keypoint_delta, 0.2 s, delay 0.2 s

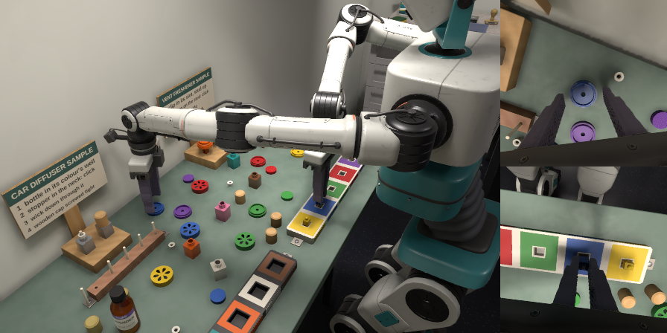R 153 679 820, 0 100 0, -53 0 -85, 16. L -301 700 848, -5 100 0, 4 0 100, 64. Base. Camera 1538, -3 58 82, 100 5 0

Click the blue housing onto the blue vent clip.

R500504500497500495504500505 L501508499498500501500500501 B500500500
